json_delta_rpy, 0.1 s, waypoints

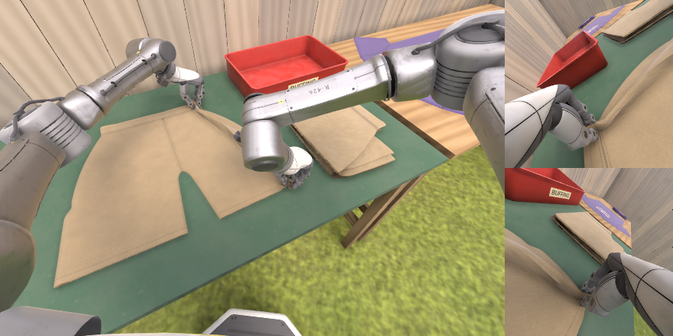R 512 -52 17, 0 1 -100, 65 -76 0, 0, tips 16 38 134, 25 53 135, 7 54 135, -11 51 132. L 811 276 18, 1 0 -100, -65 76 -1, 2, tips 16 -35 135, 25 -53 135, 6 -55 136, -11 -52 132. Base. Head 6 52. Camera 130 8 540, 62 6 -79, 10 -100 0

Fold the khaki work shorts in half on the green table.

{"right": {"position": {"x": -2.4, "y": 3.2, "z": -2.8}, "rotation": {"roll": -0.2, "pitch": 0.0, "yaw": 0.1}, "thumb": {"thumb_x": 3.9, "thumb_y": 32.3, "thumb_z": -15.1}, "index": {"index_x": -5.0, "index_y": -18.7, "index_z": -9.0}, "middle": {"middle_x": -1.3, "middle_y": -10.9, "middle_z": -5.5}, "ring": {"ring_x": 0.0, "ring_y": -0.1, "ring_z": 0.0}}, "left": {"position": {"x": -3.0, "y": 3.3, "z": -4.4}, "rotation": {"roll": -0.2, "pitch": 0.8, "yaw": 0.3}, "grip": 0.00, "thumb": {"thumb_x": 4.0, "thumb_y": -36.0, "thumb_z": -16.0}, "index": {"index_x": -4.5, "index_y": 19.1, "index_z": -9.2}, "middle": {"middle_x": -0.5, "middle_y": 10.1, "middle_z": -5.5}, "ring": {"ring_x": 0.0, "ring_y": 0.4, "ring_z": -0.2}}, "base": {"forward": 0.4, "left": -0.4, "turn_left": 0.0}, "head": {"pan": -0.4, "tilt": 0.0}}
